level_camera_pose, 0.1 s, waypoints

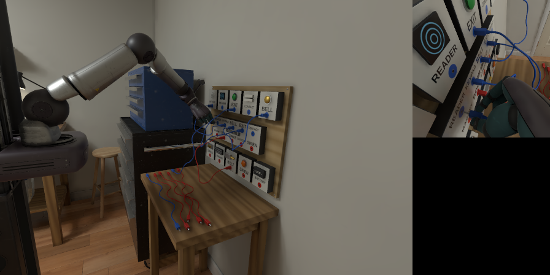R 34 162 1074, 49 73 48, 46 25 -85, 2, tips 15 34 125, 16 56 125, 7 45 62, -10 43 56, -22 42 51. Base. Camera 456, 1 23 97, 100 -4 0
R509541519549573548546525415002t500500500i500500500m500500500r500500500l500500500 B500500500

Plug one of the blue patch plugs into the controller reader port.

R510542519549573548546525415000t502510498i501490497m500499501
